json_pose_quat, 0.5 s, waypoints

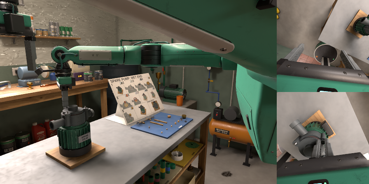R 801 -143 1037, 1 1 -100, 73 -68 0, 12. L 657 194 1225, 0 0 -100, 0 -100 0, 110. Base. Camera 229 518 1265, 33 -92 -21, -94 -34 -1
{"right": {"position": [0.801, -0.143, 1.037], "rotation": [0.002, -0.917, -0.400, -0.007], "gripper": 0.012}, "left": {"position": [0.657, 0.194, 1.225], "rotation": [0.000, 1.000, 0.000, -0.001], "gripper": 0.110}, "base": [0.000, 0.000, 0.000]}

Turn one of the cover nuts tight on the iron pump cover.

{"right": {"position": [0.801, -0.144, 1.036], "rotation": [0.001, -0.789, -0.614, -0.005], "gripper": 0.027}, "left": {"position": [0.658, 0.194, 1.224], "rotation": [-0.001, 1.000, 0.000, -0.001]}}
